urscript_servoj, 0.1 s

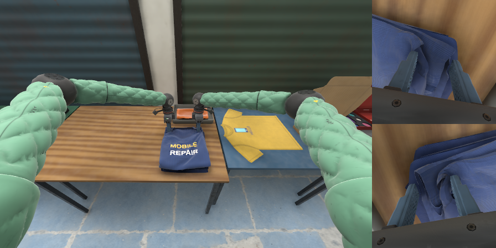R joints 84 27 -104 81 96 -79 -38, 838 -84 865, -20 0 -98, -98 -3 20, 46. L joints 92 28 -117 83 104 -71 -38, 831 121 866, -19 0 -98, 98 2 -19, 46. Torso joints 748. Base. Head 0 41. Camera 152 1 1514, 74 0 -67, 0 -100 0
servoj([1.4592, 0.4653, -1.8184, 1.4092, 1.6694, -1.3736, -0.6704]) # right
rq_move(148) # right
servoj([1.5982, 0.4841, -2.0394, 1.4541, 1.8117, -1.2308, -0.6618]) # left
rq_move(147) # left
set_torso([0.748])
set_base([0.000, 0.000, 0.0000])
set_head([0.0017, 0.7190])

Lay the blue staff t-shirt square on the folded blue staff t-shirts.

servoj([1.4740, 0.4929, -1.8336, 1.4809, 1.5614, -1.2824, -0.6038]) # right
rq_move(124) # right
servoj([1.6232, 0.5044, -2.0636, 1.5234, 1.6952, -1.1337, -0.5782]) # left
rq_move(124) # left
set_base([0.000, 0.000, -0.0002])
set_head([0.0017, 0.7179])
